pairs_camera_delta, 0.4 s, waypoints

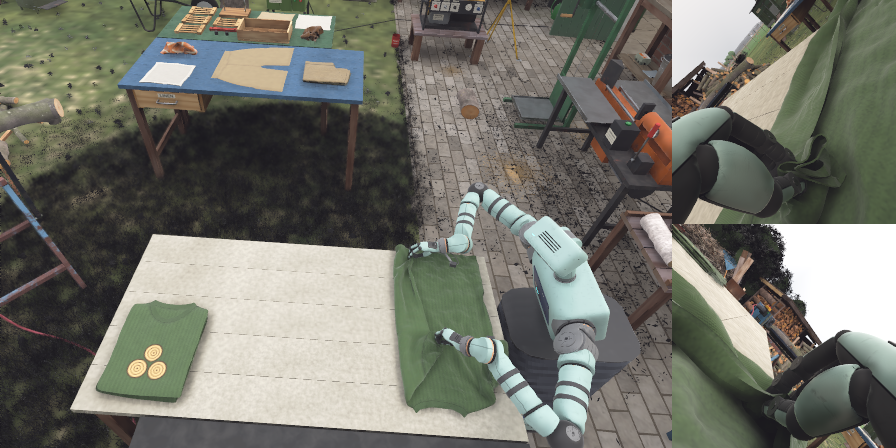R 315 134 1738, -63 51 59, -78 -46 -44, 0, tips 14 38 103, 18 48 106, 3 41 102. L 368 412 1467, -25 52 82, 71 67 -21, 0, tips 15 -37 102, 18 -48 105, 7 -44 104. Base. Camera 1372, 4 -68 -73

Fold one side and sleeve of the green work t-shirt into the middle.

R: position x=+0 y=+0 z=+1 rotation rx=+0.0 ry=+0.1 rz=-0.2 thumb thumb_x=+4 thumb_y=+33 thumb_z=-23 index index_x=-3 index_y=-30 index_z=-17 middle middle_x=+2 middle_y=-8 middle_z=-5 | L: position x=+0 y=+4 z=-1 rotation rx=-0.1 ry=+0.0 rz=+0.0 grip=+1 thumb thumb_x=+4 thumb_y=-33 thumb_z=-22 index index_x=-2 index_y=+26 index_z=-14 middle middle_x=-3 middle_y=+10 middle_z=-6 | base forward=+0 left=+0 turn_left=+0.0
